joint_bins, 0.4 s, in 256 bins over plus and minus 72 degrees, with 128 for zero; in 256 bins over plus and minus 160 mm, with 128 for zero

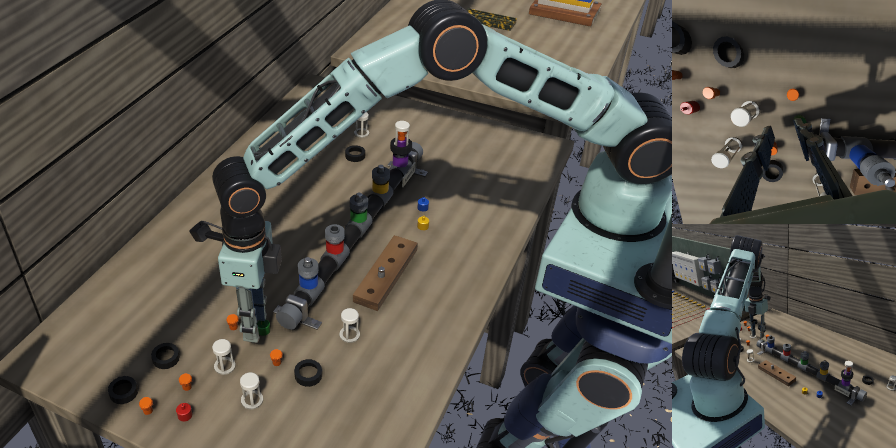R joints -35 55 13 73 -13 53 28, 481 415 59, 0 0 -100, 38 -92 0, 37. Torso joints 416. Base. Camera -97 1059 1004, 41 -64 -65, -85 -53 -1

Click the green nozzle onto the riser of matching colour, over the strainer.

131 126 131 130 125 128 115 69 128 128 128 128
